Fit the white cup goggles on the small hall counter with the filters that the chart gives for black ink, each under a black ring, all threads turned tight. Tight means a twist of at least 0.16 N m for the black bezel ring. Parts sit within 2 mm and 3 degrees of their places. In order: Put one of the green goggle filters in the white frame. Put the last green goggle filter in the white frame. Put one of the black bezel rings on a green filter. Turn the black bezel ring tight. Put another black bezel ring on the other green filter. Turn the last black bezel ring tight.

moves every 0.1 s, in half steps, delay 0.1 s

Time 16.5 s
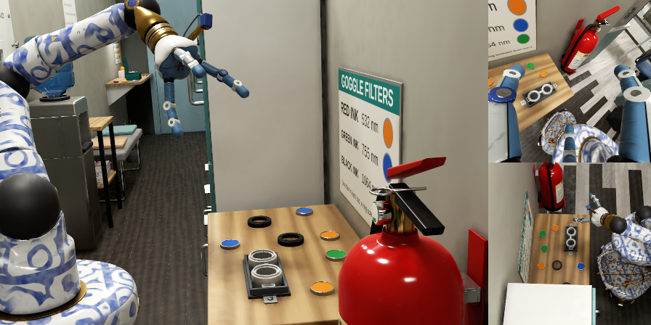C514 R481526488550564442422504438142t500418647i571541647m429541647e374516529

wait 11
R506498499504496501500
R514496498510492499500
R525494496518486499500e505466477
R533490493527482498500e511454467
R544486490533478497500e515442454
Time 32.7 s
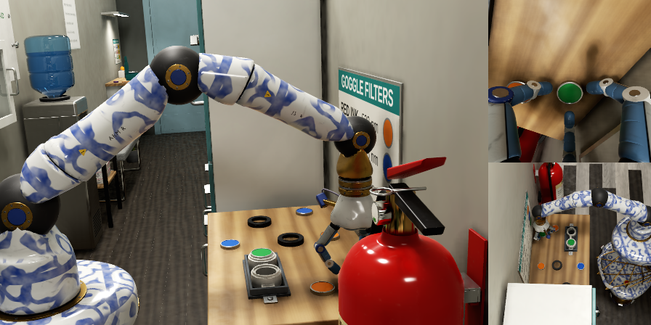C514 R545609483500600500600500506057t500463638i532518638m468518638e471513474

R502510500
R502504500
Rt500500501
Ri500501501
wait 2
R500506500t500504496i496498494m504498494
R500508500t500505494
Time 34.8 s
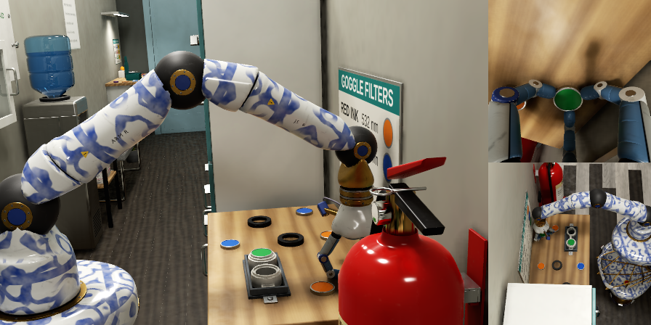C514 R545611483500600500600500506039t500469632i523513632m477513632e471513474

R484430498
R474422496
R460426496500504502500
R432448492
R406474490500504502500
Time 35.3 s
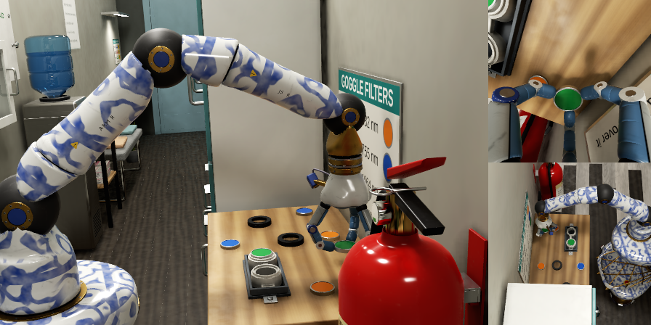C514 R538594482500600500600500505039t500469633i523513632m477513632e460501472

R393490488500504500500
R393498488500504500500
R399502489500504502500
R408502491499504504500
R432502494500504502500i496497499
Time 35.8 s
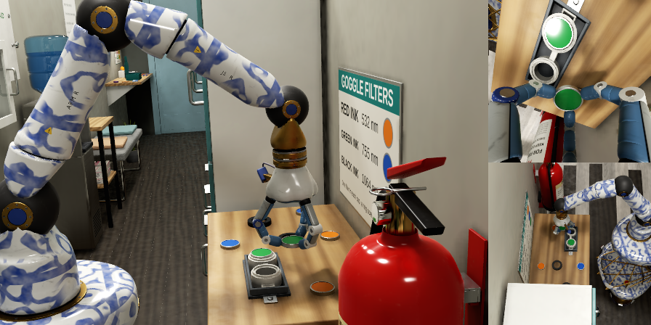C514 R511592479501600500600499501039t500469633i523513632m477513632e440487470

R456502496500504502500
R480502497
R494500499
hold
hold
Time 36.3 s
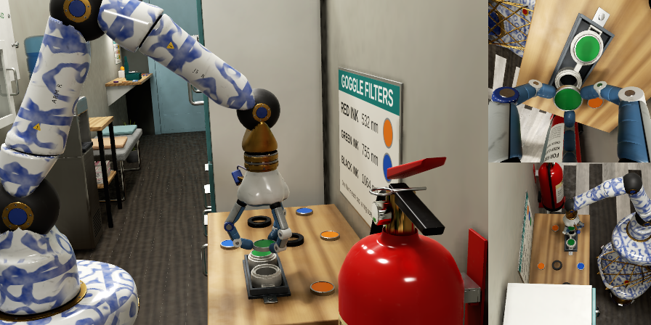C514 R503592478500600500600500499039t500469633i523513632m477513632e436485470

hold
R500500500
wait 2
R500512500
R500524500
R500536500
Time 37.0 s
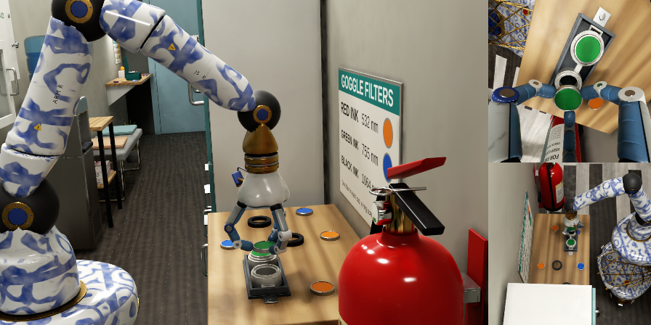C514 R503595478500600500600500499039t500469633i523513632m477513632e437485470

R498540500
R498536500
R500528500
R500520500
R500512500
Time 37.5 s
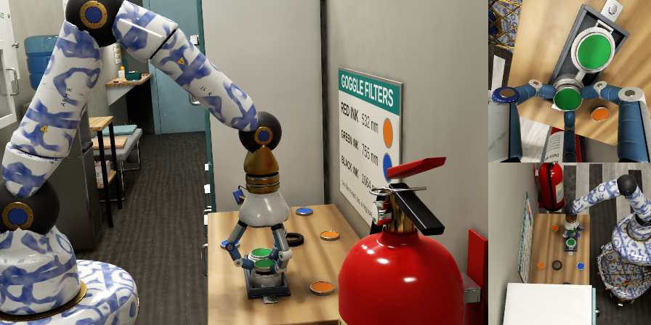C514 R503603478500600500600500499039t500469633i523513632m477513632e442488471

R500506500t500503498m503497499
hold
hold
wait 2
R498500498
hold
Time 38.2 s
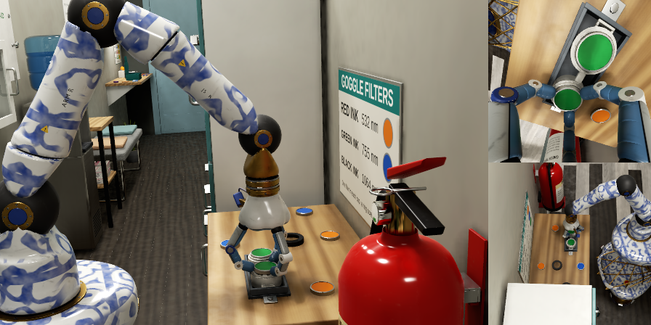C514 R503603478500600500600500499039t500469632i523512632m477512632e442488471

hold
R498502498
hold
hold
R500504500
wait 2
R500502500t500501500i498499500m502499500
R500500500t500501500i499500500m501500500
R500498500t500499501i501500500m499500500
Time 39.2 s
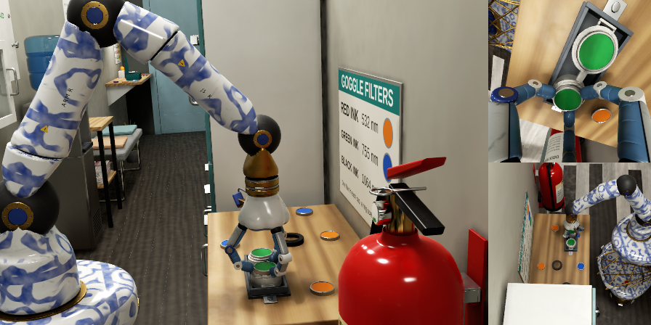C514 R503603478500600500600500499040t500469632i523512632m477512632e442488470

R500494500t500499502i502501500m498501500
R500484500t500498503i502501500m498501500
R500474500t500497504i503502500m497502500
R500460500t500496506i507505506m493505506
R500452500t500496504
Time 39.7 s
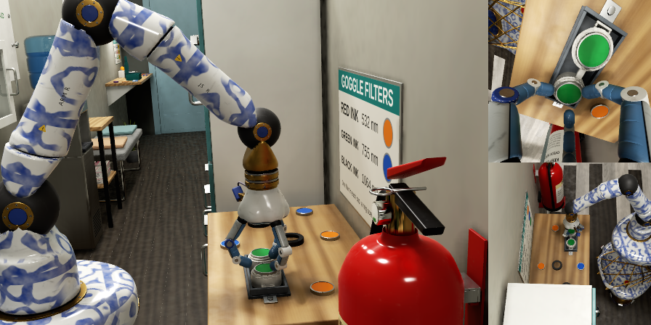C514 R503598478500600500600500499048t500465637i527515633m473515634e438486470

R500460500t500498501
R500474500t500498501i502501502
R500488500t500499500
Rt500500499
Rt500501499
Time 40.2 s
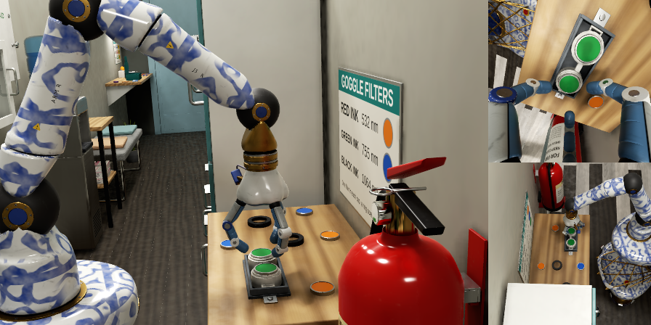C514 R503592478500600500600500499057t500462639i532518639m469518638e435485470

hold
hold
Rt500498501i502501501m498502501
Rt500487507i511506507m489507507
Rt500471510i520512509m479512509
Rt500462507i534520507m466519507
